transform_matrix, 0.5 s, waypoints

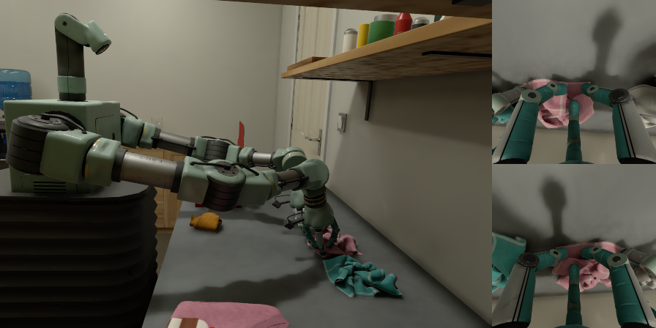R 709 -12 22, 27 17 -95, 28 93 25, 25, tips 0 -20 146, 18 11 146, -18 10 147. L 707 93 21, 27 -17 -95, -28 93 -25, 25, tips 0 21 147, 17 -10 146, -17 -10 146. Base. Camera 386 -898 443, 10 98 -20, 100 -9 4
right matrix: -0.921 0.279 0.273 0.709 0.332 0.927 0.173 -0.012 -0.205 0.250 -0.946 0.022; gripper: 0.025; thumb: 0.000 -0.020 0.146; index: 0.018 0.011 0.146; middle: -0.018 0.010 0.147
left matrix: -0.921 -0.277 0.273 0.707 -0.330 0.928 -0.174 0.093 -0.205 -0.250 -0.946 0.021; gripper: 0.025; thumb: 0.000 0.021 0.147; index: 0.017 -0.010 0.146; middle: -0.017 -0.010 0.146
base: 0.000 0.000 0.000

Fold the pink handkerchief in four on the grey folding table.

right matrix: -0.921 0.279 0.273 0.710 0.332 0.927 0.173 -0.012 -0.205 0.250 -0.946 0.019; thumb: 0.000 -0.021 0.147; index: 0.018 0.011 0.147; middle: -0.018 0.011 0.147
left matrix: -0.921 -0.276 0.273 0.708 -0.330 0.928 -0.174 0.092 -0.205 -0.250 -0.946 0.019; thumb: 0.000 0.021 0.146; index: 0.018 -0.011 0.147; middle: -0.018 -0.011 0.147
